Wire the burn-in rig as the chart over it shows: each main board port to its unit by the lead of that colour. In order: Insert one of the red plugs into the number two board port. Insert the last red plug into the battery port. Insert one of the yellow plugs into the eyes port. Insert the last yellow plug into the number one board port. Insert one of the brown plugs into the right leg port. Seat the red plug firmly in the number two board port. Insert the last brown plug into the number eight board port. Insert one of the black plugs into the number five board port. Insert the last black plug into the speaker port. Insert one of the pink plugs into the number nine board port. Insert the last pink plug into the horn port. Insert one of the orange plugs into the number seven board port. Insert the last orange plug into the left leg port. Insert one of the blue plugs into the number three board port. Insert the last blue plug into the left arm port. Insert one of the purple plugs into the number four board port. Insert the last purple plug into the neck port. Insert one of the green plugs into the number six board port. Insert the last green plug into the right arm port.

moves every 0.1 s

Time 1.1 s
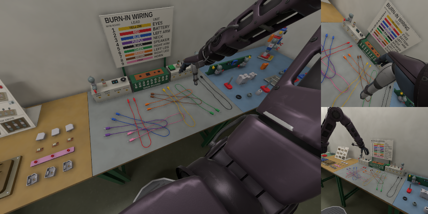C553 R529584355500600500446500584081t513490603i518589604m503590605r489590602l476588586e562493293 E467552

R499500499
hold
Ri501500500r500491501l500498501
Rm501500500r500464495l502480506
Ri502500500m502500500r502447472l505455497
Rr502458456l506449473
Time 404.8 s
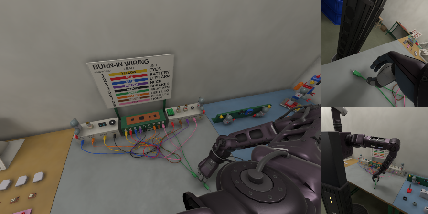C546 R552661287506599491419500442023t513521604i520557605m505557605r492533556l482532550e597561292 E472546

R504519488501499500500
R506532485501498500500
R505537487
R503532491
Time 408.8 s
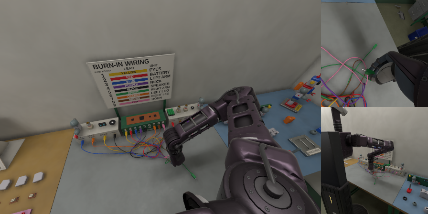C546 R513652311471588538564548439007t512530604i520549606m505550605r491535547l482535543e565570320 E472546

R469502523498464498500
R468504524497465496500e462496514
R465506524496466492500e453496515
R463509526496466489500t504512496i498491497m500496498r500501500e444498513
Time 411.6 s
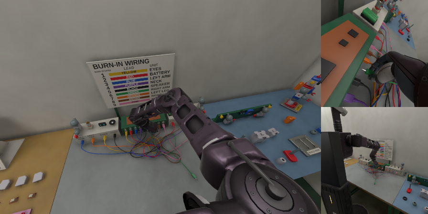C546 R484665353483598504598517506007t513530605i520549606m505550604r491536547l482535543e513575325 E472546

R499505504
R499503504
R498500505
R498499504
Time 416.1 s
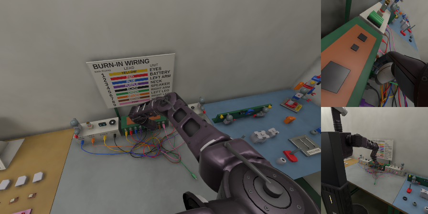C546 R483667358483598505598517506008t514529604i520550605m506550604r491535550l482533547e510579323 E472546

Rt498492500i500506500m499507501l500499502
Rt499493500i500506500m499505501l500500502
R500500499t500497500i500506500r500500502
Rt500500501m499502500
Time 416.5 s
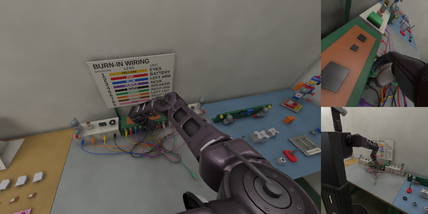C546 R483666358483598505598517506020t512522604i519553604m505555605r491534553l482533549e510578323 E472546

R501499498t500501500i500506501r500500502
R502496496
R505488489
R508478478i501503501m501499500r500499501
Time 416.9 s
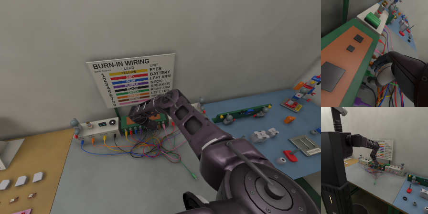C546 R484663356483598505598516506022t512523604i520558605m505556605r491534555l482533550e512576324 E472546

R511472467i501501501
R511472460i500497500e520464510
R510476459e512468507
R509481462e507474504
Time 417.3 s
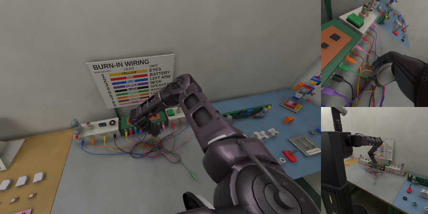C546 R488654342483598506598517507020t512523604i520556606m506555605r491533556l482533550e519564329 E472546

R507489472
R503494486i500499500
hold
hold
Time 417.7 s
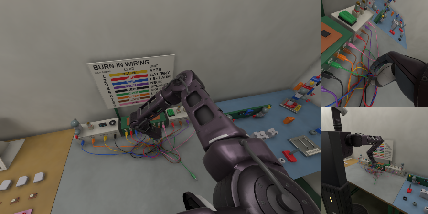C546 R489653337483598505598517506020t512523604i520555605m506555605r491533556l482533550e521561329 E472546

hold
R504499495500508499500
R510499490500517499500
R516500486500526498500
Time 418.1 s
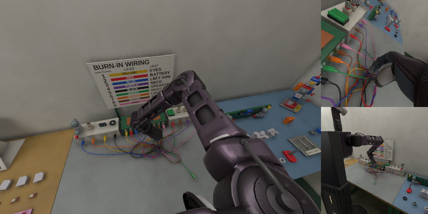C546 R492653335485599507598516492019t512523604i520555605m506555605r491533556l482533550e522561329 E472546

R519500484500531498500e508497501
R520500483500533498500e509495502
R520499483500533498500
R520500483499533497500
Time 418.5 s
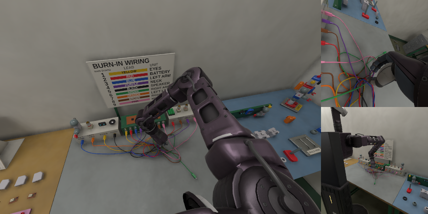C546 R500651329492599513586513451019t512523604i520555605m506555605r491533556l482533550e527559330 E472546

R520498484499533497500
R520500483498534498500
R520500483498533498500
R521500484498533498500
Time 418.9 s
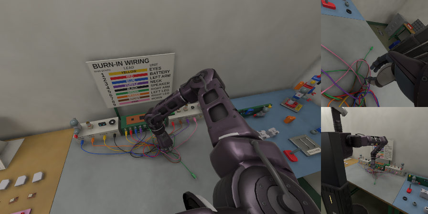C546 R508651322501599512556510418019t512523604i520555605m506555605r491533556l482533550e537560329 E472546

R521500484498533498500
R520499484498534498500
R520499484498533499500e544507489
R520499484498533499500e550511484
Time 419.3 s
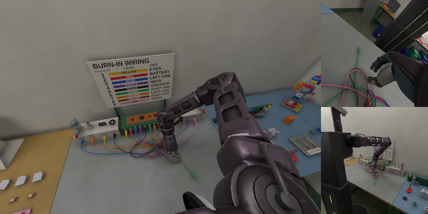C546 R515651317507599509520507402019t512523604i520555605m506555605r491533556l482533550e551561327 E472546

R522500484498533499500e550509481
R522501484498534499500e548509478
R522501483497534500500
R524502482497533500500
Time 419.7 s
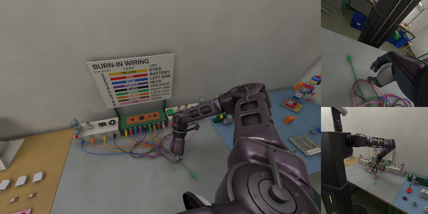C546 R523652311510599501475504403019t512523604i520555605m506555605r491533556l482533550e570565319 E472546

R525503481498533501500
R528506480498533501500
R529509479498532501500
R526517481498527500500
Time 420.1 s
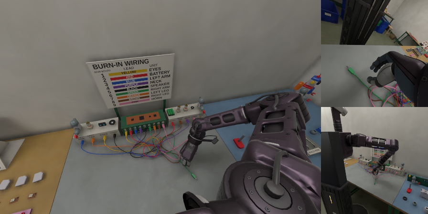C546 R535655302508599493432501427019t512523604i520555605m506555605r491533556l482533550e585564306 E472546

R520522485499520500500
R511517491500511500500
R504507496
R500501499500501500500
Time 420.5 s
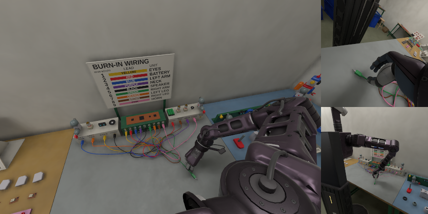C546 R539660299507599492422500437019t512523604i520555605m506555605r491533556l482533550e589565302 E472546

hold
hold
R500509494t500497500i500503500m500503500
R502520488
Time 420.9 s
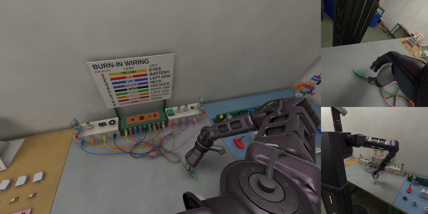C546 R540661299507599492422500437021t512523604i520556606m506556605r491533556l482533550e589566302 E472546

R503532485500501500500i500503500
R502537488
R501531492
R500520496
